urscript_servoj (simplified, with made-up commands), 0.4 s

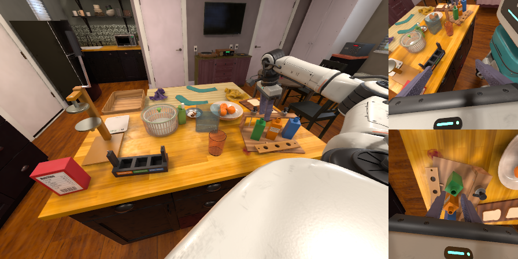R joints 80 93 -73 79 -103 103 -66, 299 -688 166, -15 -17 -97, 76 -65 0, 45. L joints 66 61 -33 117 -57 85 -30, 368 136 340, 2 -75 -66, -100 0 -3, 128. Torso joints 385. Base. Head -42 40. Camera 133 -57 531, 57 -52 -64, -67 -74 0
right: servoj([1.4004, 1.6234, -1.2779, 1.3722, -1.7920, 1.7919, -1.1437])
right: rq_move(166)
left: servoj([1.1602, 1.0689, -0.5777, 2.0496, -0.9974, 1.4784, -0.5228])
left: rq_move(0)
set_torso([0.385])
set_base([0.000, 0.000, 0.0000])
set_head([-0.7393, 0.6988])

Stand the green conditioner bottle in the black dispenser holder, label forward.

right: servoj([1.3514, 1.6313, -1.3204, 1.3835, -1.7650, 1.7048, -1.1202])
set_head([-0.7380, 0.6992])
